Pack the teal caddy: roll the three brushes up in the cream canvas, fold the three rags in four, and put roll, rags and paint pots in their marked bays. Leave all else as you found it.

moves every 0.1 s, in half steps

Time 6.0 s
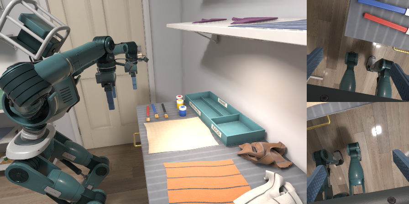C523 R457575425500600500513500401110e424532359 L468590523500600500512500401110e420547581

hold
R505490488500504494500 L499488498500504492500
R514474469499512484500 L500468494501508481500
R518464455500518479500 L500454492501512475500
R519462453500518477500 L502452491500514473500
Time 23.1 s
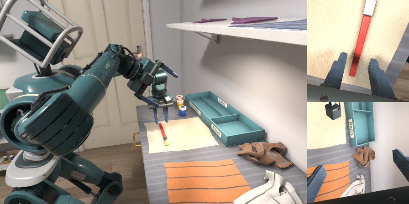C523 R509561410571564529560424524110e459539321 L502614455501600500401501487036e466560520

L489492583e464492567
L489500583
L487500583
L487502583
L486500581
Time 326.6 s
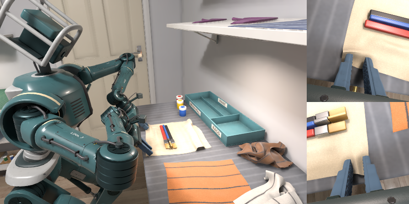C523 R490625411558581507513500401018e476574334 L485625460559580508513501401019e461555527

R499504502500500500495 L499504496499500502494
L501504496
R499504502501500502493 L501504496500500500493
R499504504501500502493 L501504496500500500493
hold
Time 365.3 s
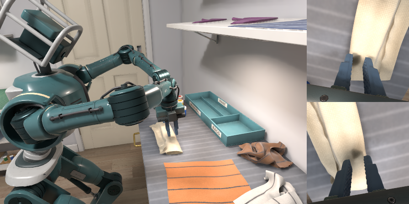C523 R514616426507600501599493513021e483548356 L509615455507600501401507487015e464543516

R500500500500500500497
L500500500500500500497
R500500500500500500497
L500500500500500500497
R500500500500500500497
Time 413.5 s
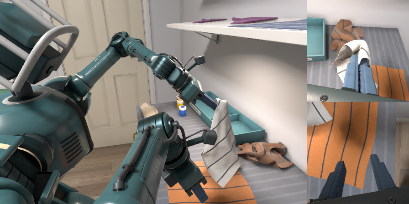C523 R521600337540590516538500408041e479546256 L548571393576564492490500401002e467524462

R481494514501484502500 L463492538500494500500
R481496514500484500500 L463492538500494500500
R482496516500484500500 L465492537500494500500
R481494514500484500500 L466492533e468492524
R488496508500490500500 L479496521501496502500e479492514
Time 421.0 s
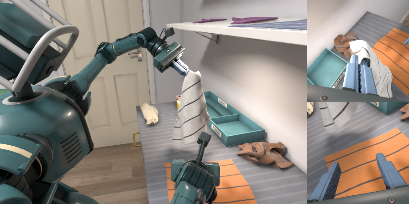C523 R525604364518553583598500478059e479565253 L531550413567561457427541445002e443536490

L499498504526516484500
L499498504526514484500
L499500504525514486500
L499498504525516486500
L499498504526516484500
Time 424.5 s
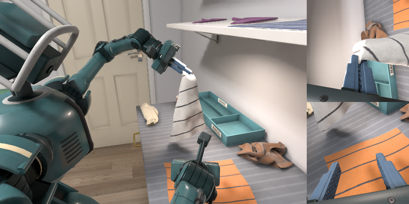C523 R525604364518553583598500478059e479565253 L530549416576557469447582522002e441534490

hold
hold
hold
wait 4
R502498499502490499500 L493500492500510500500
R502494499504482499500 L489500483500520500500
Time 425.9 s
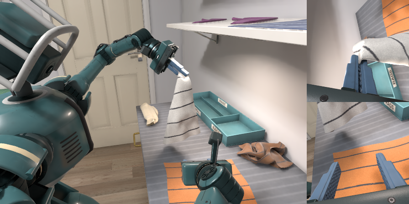C523 R525602363499548587600502500059e482572255 L526549411567557453453582533002e441538492

R501492498506480500500 L486498481500522500500
R501494498504480501500 L486500479500522500500
R503494497504478501500 L486500479500522500500
R503494497506478500500 L486502481500522500500
R503492497507478502500e519500522 L486500481500522500500
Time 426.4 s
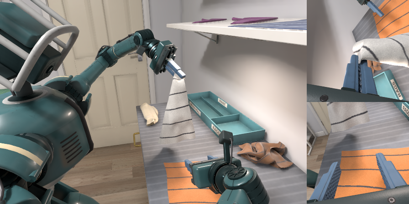C523 R526600363479543588597502523059e486576260 L522549405555557439462582543002e443541492

R503492497504478501500e519500523 L486500481500522500500e508502498
R503492497504480501497 L484500482500522500500
R501494498504480501500 L484500482500522500500
R503494497506478500500e520520532 L485502484500522500500
R503494495506478500500 L485500484500522500500
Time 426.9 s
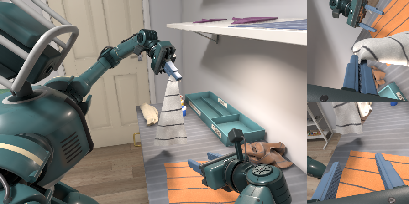C523 R527597362461538584591501542056e491578267 L518549400541557429471582550002e446542491

R503494495505478503500e518516534 L486500481500522500500
R503492495504478501500e520516538 L486500481502522499500
R503496497504480501500e515522537 L485500484502520499500
R501498498502488501500 L491500490499512498500
hold
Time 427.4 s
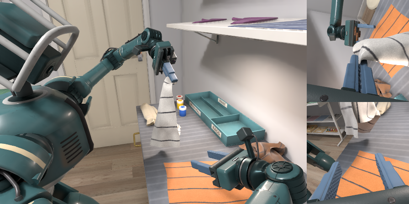C523 R528596361446534577582500558056e495582276 L514549395528557423481582554002e450544490

R500498500
hold
L500500500
hold
hold
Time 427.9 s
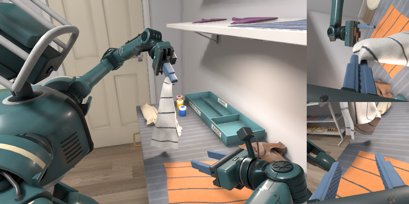C523 R528596361445534577582500558056e495582276 L514549395528557423481582554002e450544490

hold
hold
hold
hold
hold
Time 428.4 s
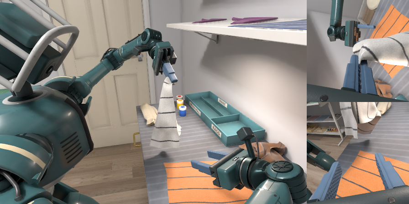C523 R528596361446534577582500558056e495582276 L514549395528557423481582554002e450544490

hold
hold
hold
hold
hold
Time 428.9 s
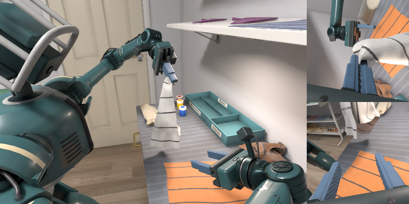C523 R528596360446534577582500558056e495582276 L514549395528557423481582554002e450544490

hold
hold
hold
R488502516500494500500
R474504533500490500500
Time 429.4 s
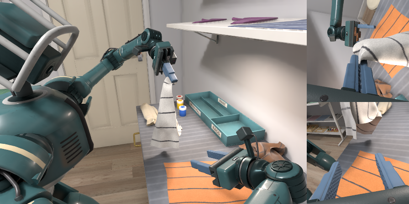C523 R527596362444534576581500559056e496582277 L514549395528557423481582554002e450544490

R470504538500488500500
R472502538500488500500
R472502538500488500500
R471504536500488500497
R472506533
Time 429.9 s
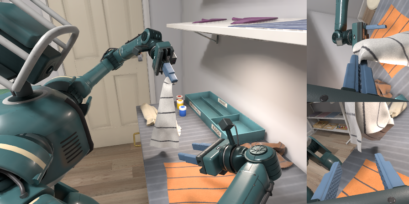C523 R518597372436534569573500568053e498584284 L514549395528557423481582554002e450544490

R476506530e502504508
R479506529e502500506
R479508529500500500495
R477510530
R481508527
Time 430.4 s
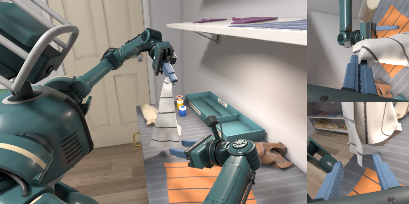C523 R513599380435534568573500569048e499586286 L514549395528557423481582554002e449544490

R488504516
hold
hold
hold
hold
R500500500500500500487
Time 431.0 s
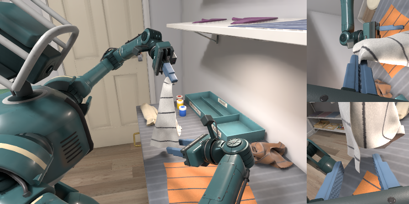C523 R511600382435534568573500569048e499586287 L514549395528557423481582554002e449544490

hold
hold
hold
R500500500500500500487
hold
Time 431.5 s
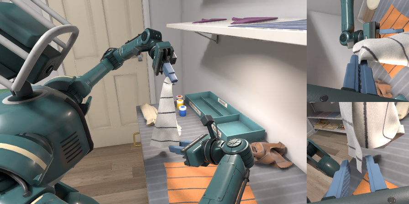C523 R511600382435534568573500569026e499587287 L514549395528557423481582554002e449544490

R498500501
hold
R500500500500500500478
R501500502
hold
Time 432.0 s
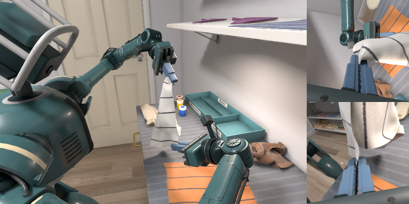C523 R510600383435534568573500569002e499587287 L514549395528557423481582554002e449544490

R499502502
hold
hold
hold
R499500498499502498500
R505498490495508491500 L504502505499492502500
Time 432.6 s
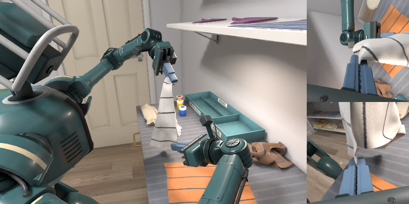C523 R510600383436535568573500568002e499587287 L514549395528557423481582554002e449544490

R513494481490516482500 L509502508497484503500
R516492476489518478500 L511502509496482501500
R517492474489518478500 L512504511496480501500
R517488472489520478500e487464456 L512504511497480503500
R517486472489520478500e485462456 L509504510497482503500
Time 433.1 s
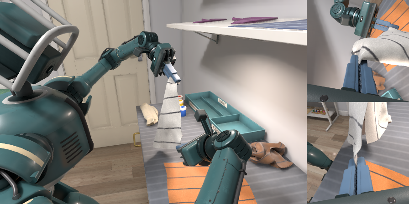C523 R515597376459554573583490555002e496579275 L517550398540556427469583547002e446543491

R519484472489518478500 L509504510496482501500
R519482472489518478500 L512504511496480501500e485492505
R519480472489518478500 L512504511497480503500e486488502
R518476470489518478500 L509502510497480503500e488490501
R519472472489520478500 L509504510497480503500e490490501
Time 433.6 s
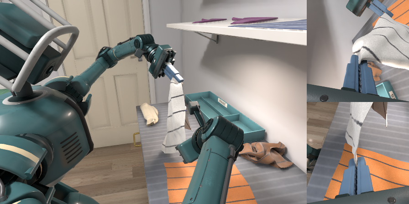C523 R520592368484567572588477541002e491570266 L520551401552554434460584537002e443542492

R519470473489520478500 L511504509494480502500
R519468473487518479500 L511504509494480502500
R520466475487518479500 L510504512497482503500
R518462478489518478500 L510502512497482503500
R519462480489520478500 L511504509497480503500
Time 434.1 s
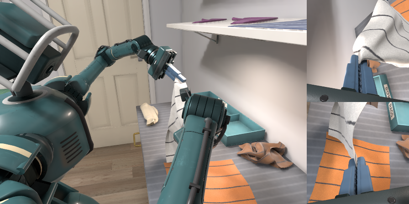C523 R526582361512575565588462528002e487562261 L523552404562553443452584526002e441540492

R520460482489520478500 L511504509497480503500
R519460486489518478500 L511504509496480501500
R518458490489518476500 L509504510496480501500
R519460492487518477500 L509504510497482503500
R517460495489520478500e501460512 L511504509497482503500e498486494
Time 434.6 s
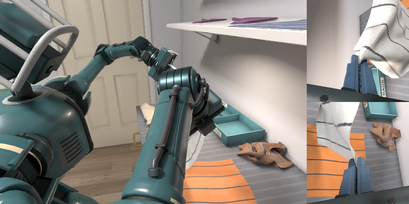C523 R531571357539576552582446518002e486553261 L526553407571553453447584514002e441537492

R516460497489520478500 L512506511497480503500e500484494
R516460499489518478500 L509504510497480503500e502486493
R517462501489518478500 L512504511495480504500
R516466506489518478500 L511504509494482502500
R515466508489520478500 L511504509496482501500
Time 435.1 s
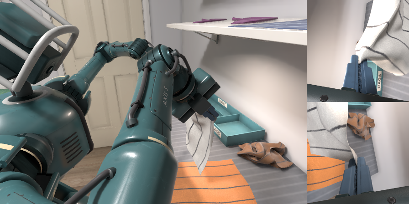C523 R535561358560571537573432511002e487543267 L529554409577553464444583501002e441534490

R515468508489520478500 L509504510497480503500
R515472508489518478500 L509504510497480503500
R508482506 L506502507
R502494501497504497500
hold
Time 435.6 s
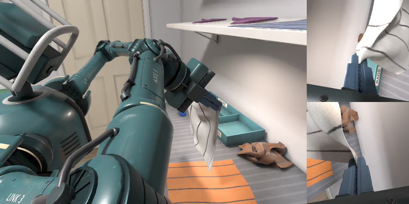C523 R538555359573564524564423508002e489537274 L531555411580553473443582493002e443533488

hold
hold
hold
hold
R499502498
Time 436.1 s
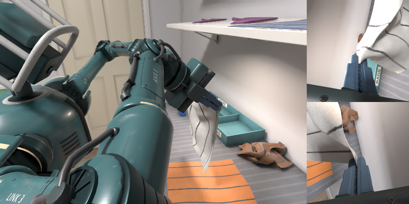C523 R538555359573564523564424508002e490537274 L531555411580553472443582493002e443533488

hold
hold
hold
hold
hold
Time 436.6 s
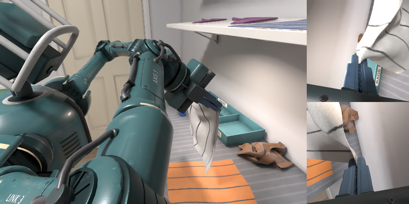C523 R538555359573564523564424508002e489537273 L531555411580553472443582493002e443533488

B500503500
B500508500
L501500502 B500513500
B500519500
B500524500
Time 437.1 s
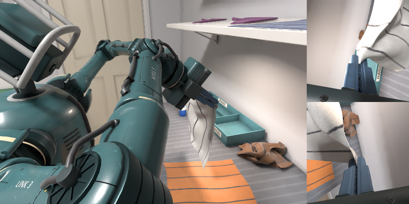C523 R537555365573564523564424508002e489537279 L530555418580553473443582493002e442533494

B500528500
B500531501
B500533501
B500535500
B500535500
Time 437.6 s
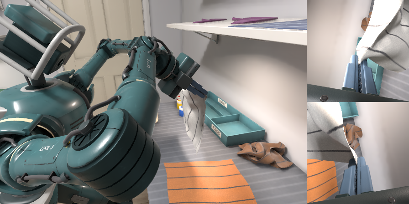C523 R535555384573564523564424508002e487537296 L528555436580553473443582493002e440533511

B500535500
B500534500
B500532500
B500529500
B500525500
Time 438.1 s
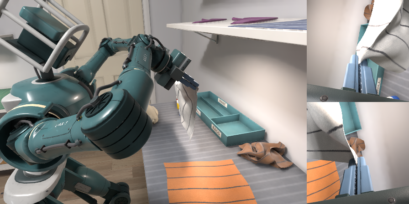C523 R532555401573564523564424508002e484537314 L525555454580553473443582493002e437533529

B500521500
B500516501
B500510501
B500505500
hold
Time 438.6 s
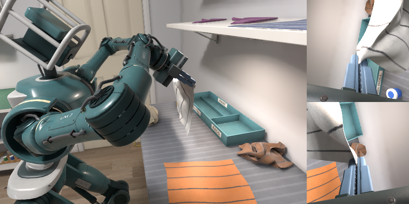C523 R531555408573564523564424508002e483537322 L524555460580553473443582493002e436533537

hold
hold
hold
hold
hold
hold
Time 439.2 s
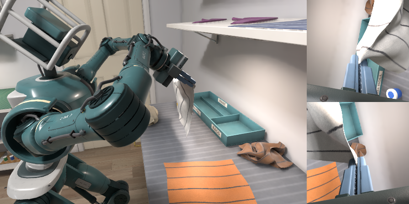C523 R532555408573564524564424508002e483537322 L524555460580553473443582493002e436533537

hold
hold
hold
R519504501499500498500 L518504503499500498500
R536508502501500496500 L535510506
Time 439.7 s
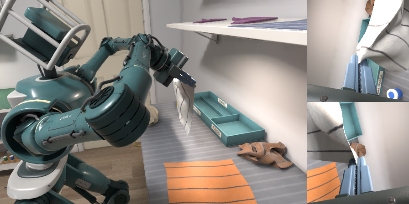C523 R532555408573564524564423508002e484538322 L525555460580553473443582493002e437533536

R544512502502500493500 L544512508501500498500
R544510500502500493500 L544510508501500496500
R542508500500500494500 L542510506
R542510502500500494500 L542510508499500496500
R542512502500500494500 L542510506501500496500
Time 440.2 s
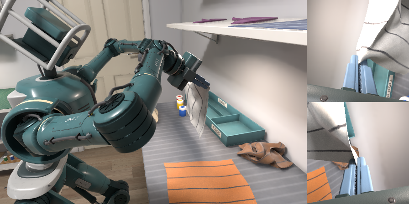C523 R545558408577559524559420508002e486542323 L538558462582551472446584493002e443535534

R540512501501500496500 L539510505e517500489
R523518500 L522518504500498500500e510500493
R504524501501500504500 L504524501499498502500
R496528499500500506500 L496528501499500504500
R494528500498500507500e499500496 L494530500499500504500
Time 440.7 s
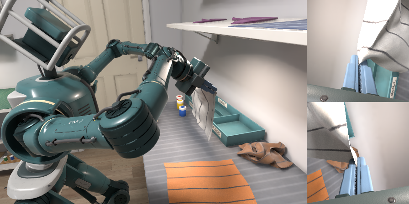C523 R550564408576560524560420508002e487545324 L543563463582551473445584493002e446536533

R482528497499500511500 L482530497498500507500
R470524496500500513500 L470526496498500509500
R465524496498500515500 L465522496498500509500
R465524496496500516500 L465522496498500509500
R465524496498500515500 L465524494498500509500
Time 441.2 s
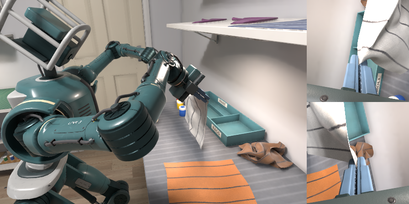C523 R542571407569569523569428509002e487545322 L535571462578556472440579492002e444538535

R463524494498500515500 L463524494499500511500
R461528495497500518500 L461528495500500513500
R458532494496500522500 L458532494498500515500e489498505
R457534494496500522500 L457534494498500515500
R455536495498500521500 L454534493498500515500
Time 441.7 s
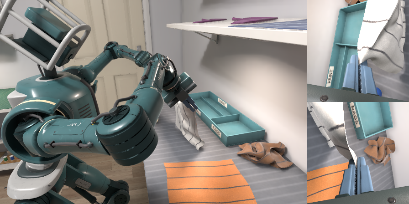C523 R531579405556580521580441511002e486546321 L524579460571565472431572491002e441539537

R455536495498500521500 L454536493498500515500
R457534494496500522500 L457534494498500515500
R459532495496500522500 L458534494497500518500
R461534495496500522500e499502498 L461534495497500518500
R463534494498500521500 L463534494498502515500
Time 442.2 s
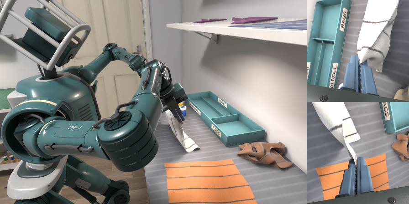C523 R519589404538590519591459512002e486549320 L512588459560574470421560489002e439541539

R463534494498500521500 L463534494498502515500e495500504
R463534494496500522500 L463534494498500515500
R465532496498500521500 L465532496498500515500
R470528496497500520500 L470530496498500513500
R474524497498500515500 L476524497499500511500
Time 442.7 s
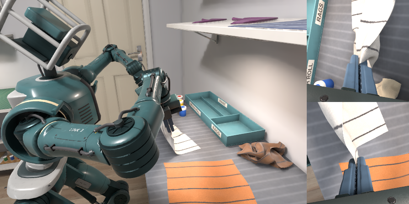C523 R510598403520597517597478512002e487552320 L503597458550581468414549489002e438543540

R479524498498500513500 L476522497499500511500
R480522497498500513500 L478522496498500509500
R487512498 L489514497500500506500
L496504499
hold
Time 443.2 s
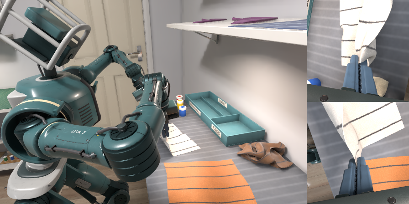C523 R506602402512598515598486512002e487554320 L498601457545584468411543489002e438544540

hold
hold
R500500500501500502500
R507502504499498504500 L505500503499498498500
R521504508497494511500 L512504505501494496500
R531504512496490516500 L517506508503490495500
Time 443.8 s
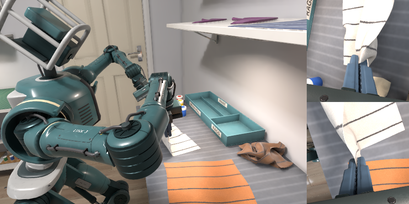C523 R509602403506599514598492516002e489554322 L500602458547583470412545486002e438544540

R534504511496490516500 L519506507503490495500
R533504511496492516500 L519504509502490493500
R533504511496492516500 L517506509502490493500
R533508511494490514500 L517508509503490495500
R531516512494490514500 L517514508503490495500
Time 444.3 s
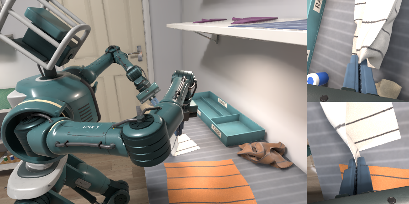C523 R517604406491599510597506523002e493556331 L505603460554581476416550480002e441544539

R531522512496490514500 L517518508503490495500
R531524512495492512500 L517518509501490498500e514502492
R531524512493492512500 L519518509501490498500e514498492
R531524512494490514500 L517518508503490495500
R528524510493490512500 L517520508503490495500
